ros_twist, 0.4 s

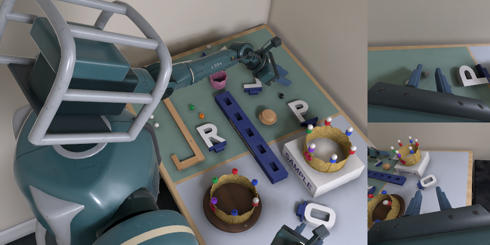R 438 -219 142, 71 38 -59, 46 -89 -1, 36. L 724 297 31, 73 -24 -64, -32 -95 -1, 33. Base. Camera -2 -488 1145, 25 55 -80, 90 -43 -1

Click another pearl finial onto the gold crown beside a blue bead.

right_twist: {linear: {x: 0.000, y: 0.000, z: 0.000}, angular: {x: 0.00, y: 0.00, z: 0.00}}
right_gripper: {position: 0.036}
left_twist: {linear: {x: 0.000, y: 0.001, z: -0.032}, angular: {x: 0.00, y: 0.00, z: 0.00}}
left_gripper: {position: 0.033}
cmd_vel: {linear: {x: 0.000, y: 0.000}, angular: {z: 0.000}}
